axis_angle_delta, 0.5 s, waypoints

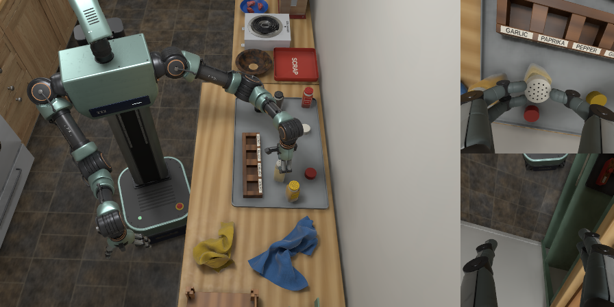R 612 -99 956, 0 0 -100, 0 100 0, 126, tips 0 -75 146, 12 74 147, -12 74 147. L 456 560 970, -2 -4 -100, -99 17 2, 32, tips 0 26 131, 12 -23 131, -12 -22 130. Base. Camera 1190 119 2309, -53 16 -83, 31 95 -1

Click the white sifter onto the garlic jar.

right position: 0.0 -0.1 0.0; rotation: 0.69 -0.72 0.00 0.1
left position: 0.0 0.0 -0.5; gripper: 1.7; thumb: 0.0 -2.1 -1.3; index: 0.0 1.7 -0.8; middle: 0.0 1.6 -0.8
base: 0.0 0.0 0.0
